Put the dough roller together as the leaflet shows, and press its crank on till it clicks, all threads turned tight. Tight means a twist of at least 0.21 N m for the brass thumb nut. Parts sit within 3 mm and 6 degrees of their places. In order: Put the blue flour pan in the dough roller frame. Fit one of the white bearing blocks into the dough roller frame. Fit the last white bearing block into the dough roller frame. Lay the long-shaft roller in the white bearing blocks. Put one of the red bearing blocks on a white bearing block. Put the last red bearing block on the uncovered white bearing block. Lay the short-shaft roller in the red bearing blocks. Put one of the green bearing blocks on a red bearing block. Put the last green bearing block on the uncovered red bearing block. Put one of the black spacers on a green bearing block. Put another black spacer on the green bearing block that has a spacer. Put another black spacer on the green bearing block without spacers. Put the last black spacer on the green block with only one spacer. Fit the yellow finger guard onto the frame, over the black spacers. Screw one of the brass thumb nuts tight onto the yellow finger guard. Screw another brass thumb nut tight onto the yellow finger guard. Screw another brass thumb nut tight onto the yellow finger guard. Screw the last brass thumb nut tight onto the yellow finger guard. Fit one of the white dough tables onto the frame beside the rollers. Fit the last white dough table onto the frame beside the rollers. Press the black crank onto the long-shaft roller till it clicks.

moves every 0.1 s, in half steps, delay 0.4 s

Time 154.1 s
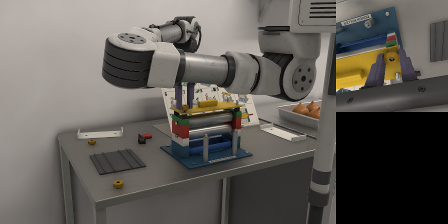C514 R513558486501600500406501466025e483514402

R499502498501618502500
R500502500501618502500e499500498
R500502500501620502500e500498500
R500502500503620501500e502496495
R498502501502620499500e501500497
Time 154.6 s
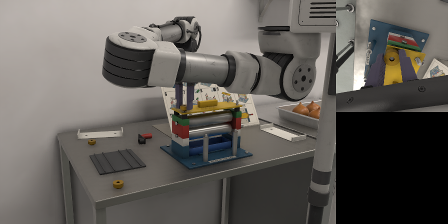C514 R513558486501600500425501567025e483513402

R500502500502618499500e499506498
R498502501503618501500e502500499
R500502500503620501500e499510498
R500500500502620499500e502494495
R500500500502620499500e500506500
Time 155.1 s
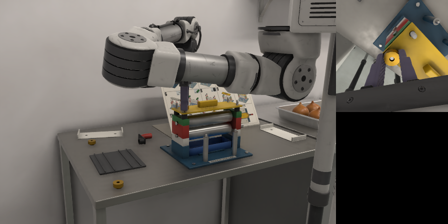C514 R513558486501600500523500597025e483513402

R500500500502618499500e496528506
R500500500502610499500e493542511
R500500500502572499500
hold
hold
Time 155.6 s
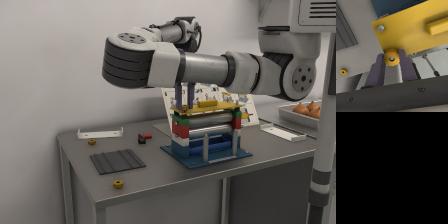C514 R513558485500600500597500526025e483514402

hold
R500500500500498500512
R500500500500494500500
R500502500500492500500
R500502500500486500500
R500500500500450500500e504478494
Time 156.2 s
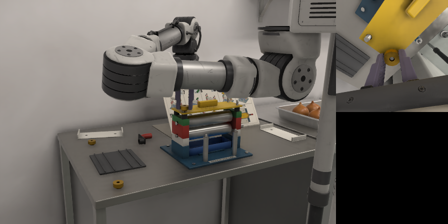C514 R513558486501600500599499484025e482520403

R500500500500410500500
R500500500500388500500e510454486
R500500500499384498500
R500498500499384498500e513452489
R500500500500384500500
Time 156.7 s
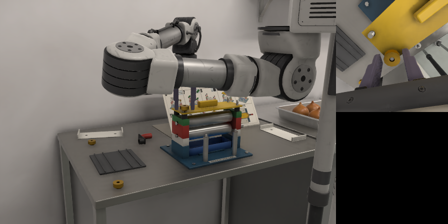C514 R513558486501600500599499511037e482518403

R500500500500384500500e516450492
R500500500500384500500
R500500500499384498500e519448493
R500500500499386498500
R500498500499384498500e509480501
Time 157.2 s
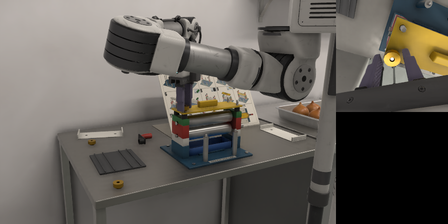C514 R513559486501600500541500591037e485506400

R500498500498384501500e501496502
R500500500500384500500e498506501
R500500500500384500500e502496499
R500500500499384498500e498504501
R500500500499384498500e501498502
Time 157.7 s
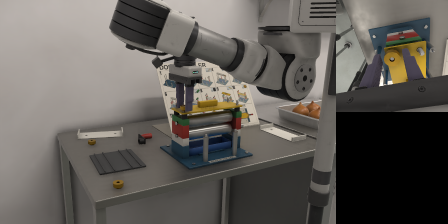C514 R513558485501600500441500581037e489495399

R500502500499386498500e500502500
R500500500498384501500e500496500
R500500500497384499500e498504505
R500500500499384498500e502496499
R500500500500384500500e499502498
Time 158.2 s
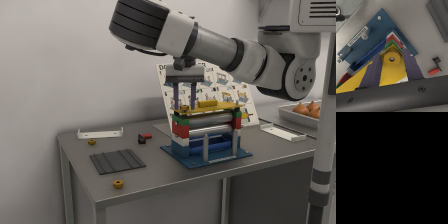C514 R513558486501600501401501489037e489495399

R500500500500384500500e502496499
R500500500500386500500e500502500
R500500500499384498500e502496499
R500500500499384498500e500502500
R500500500499392498500
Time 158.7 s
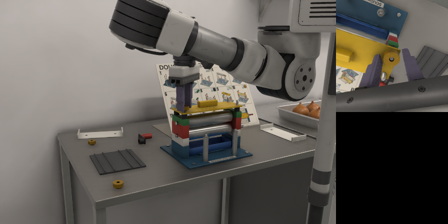C514 R513558485501600500459500409037e489495399

R500500500500430500500
hold
hold
hold
R500500500500504500463
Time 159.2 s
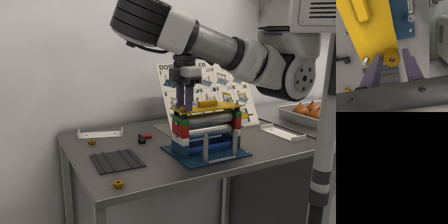C514 R513558486501600500554500416037e489494399

R500500500500506500500
R500500500500508500500
R500500500500514500500
R500500500500550500500
R500500500500590500500
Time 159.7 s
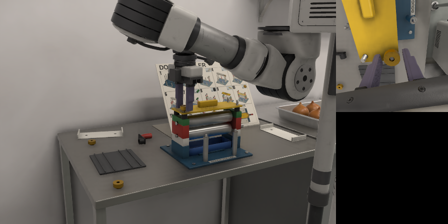C514 R513558485501600500557500418037e490492398

R500500500500612500500
R500500500501616502500e483548506
R500500500501616502500
R500500500502616499500
R500500500502614499500e488548509
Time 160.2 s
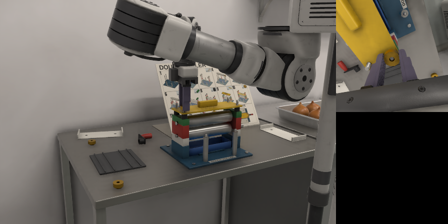C514 R513558486501600500515500401025e488498399

R500500500502614499500
R500500500503616501500e493534505
R500500500503616501500e500506500
R500500500502616499500e501500497
R499500498502616499500e505490496
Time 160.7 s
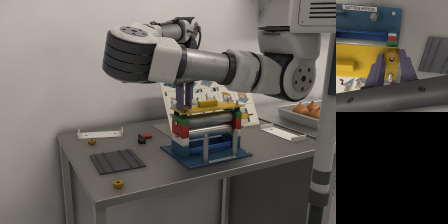C514 R513558486501600500422500438025e484511401

R499500498502616499500e501502497
R499500498502616499500e502500499
R499500498501616502500e500500500
R499500498503616501500e501510502
R500498500502616499500e501498497
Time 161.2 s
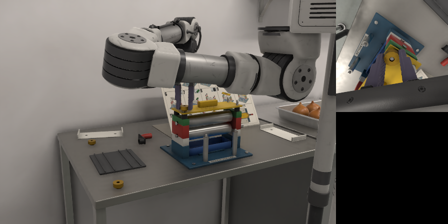C514 R513559486501600500407501537025e483514402

R500498500503616501500e500504500
R498498501503614501500e501496497
R498498501503616501500e501500497
R498498501503616501500e501500497
R498498501502616499500e502496499
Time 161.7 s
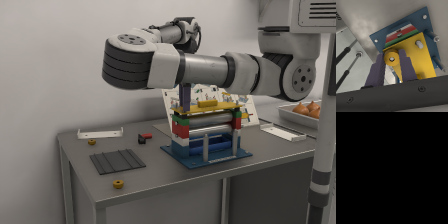C514 R513559486501600500485500599025e483514402

R498498501502616499500e499506498
R500498500503616501500
R500498500502616499500e493540509
R500498500502608499500
R500498500502568499500
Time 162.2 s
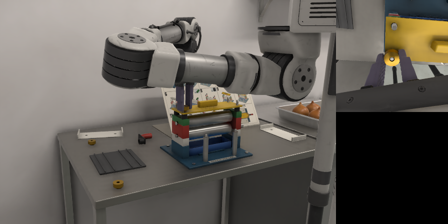C514 R513559485501600499578500562025e483514402

R500498500502526499500
hold
hold
hold
hold
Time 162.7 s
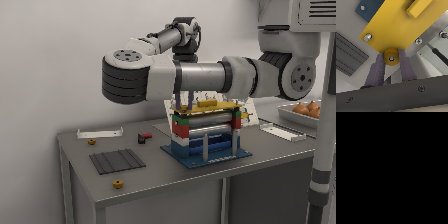C514 R513559485500600500599499485025e481522404

hold
R500496500
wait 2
R500496500500498500512
R500496500500494500500
R500498500502492499500
R500500500502486499500
R500502500500450500500e504480492
R500502500497410499500
R500500500497388499500e506458487
R500500500500384500500
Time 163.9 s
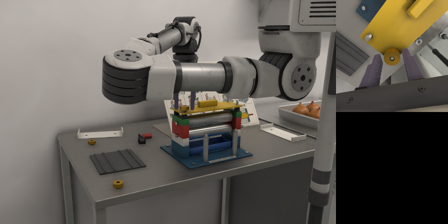C514 R513558486500600500599500488037e481522404

R500500500500384500500e510456488
R500500500500386500500e512452487
R500498500500384500500
R500498500500384500500e514454491
R500500500499384498500e516450492
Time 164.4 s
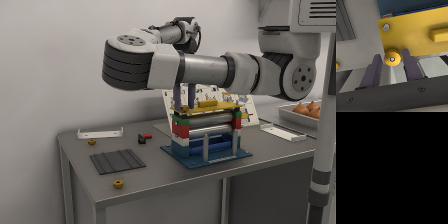C514 R513558486501600500580500559037e483514402

R500500500499384498500
R500500500499384498500e519450495
R500500500499386498500e509478495
R500500500498386501500
R500500500500384500500e498506501
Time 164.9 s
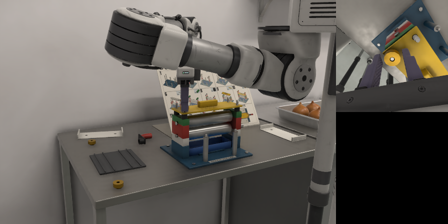C514 R513558485501600500489500599037e486501399

R500500500500384500500
R500500500499384498500e497508499
R500500500497384499500e501494502
R500500500499384498500e497508499
R500500500500384500500
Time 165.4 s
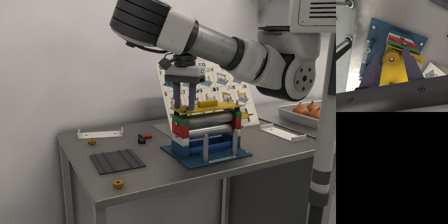C514 R513558485500600500408500540037e489495399

R500500500500384500500e498504501
R500500500497384499500e496506501
R500500500499384498500e494516502
R500500500500384500500e501498497
R500500500500384500500e500500500
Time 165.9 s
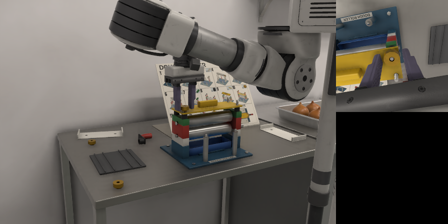C514 R513559486501600501419501441037e489494398

R500500500499384498500
R500500500499392498500e506486500
R500500500500432500500
R500500500500474500500
hold
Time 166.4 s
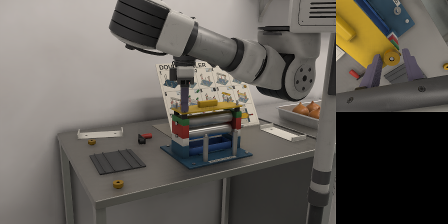C514 R513558485500600500511500401037e489495399

hold
hold
hold
hold
hold
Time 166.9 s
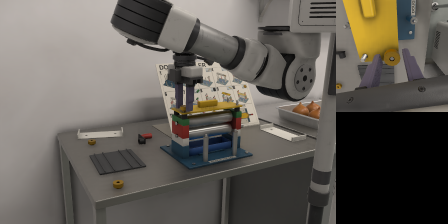C514 R513559485501600500559500419037e490493398

hold
R500502500500502500463
R500502500500506500500
R500500500500508500500
R500500500500514500500
R500500500500550500500
R500500500500590500500
R500500500501612502500
R500500500501616502500e483548506
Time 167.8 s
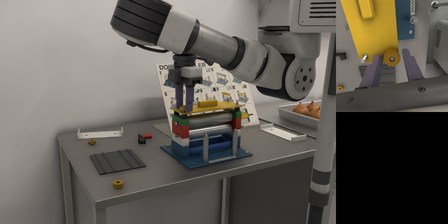C514 R513559485501600500556500417034e489494398

R500500500500616500500
R500500500502616499500
R502500499502616499500e489546504
R502500499502616499500
R500500500502616499500e493532505
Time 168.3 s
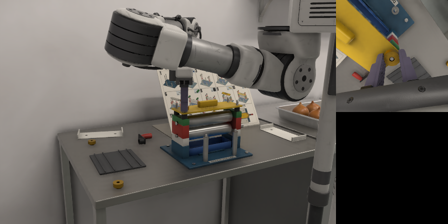C514 R513559486501600500484500401025e485504400

R499500498502616499500e500504496
R499500498503614501500
R499500498503614501500e504494492
R499500498500616500500e501494497
R499500498500616500500e501494497
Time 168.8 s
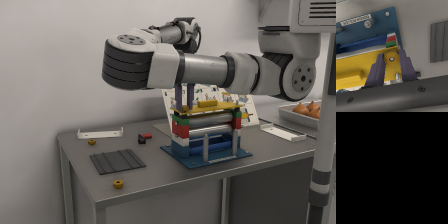C514 R513559486501600500406501465025e483515402

R499500498501616502500e501496497
R499500498501616502500
R499498498503616501500e502502499
R499498498502616499500e502498499
R497498499503616501500e504490492
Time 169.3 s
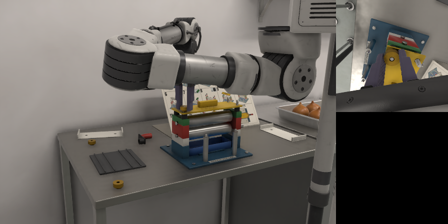C514 R513559486501600500423501563025e483515402

R498498501503616501500e502496499
R498498501503616501500e500504500
R498498501503616501500e502496499
R498498501503616501500e500502496
R498498501503616501500
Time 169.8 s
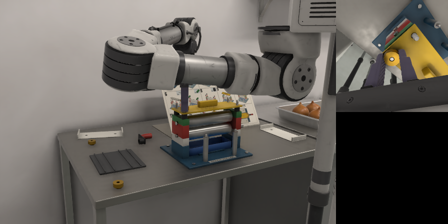C514 R513559486501600500516500599025e483515402

R500498500502616499500e493540511
R500498500502608499500
R500498500502568499500
R500498500502526499500
hold
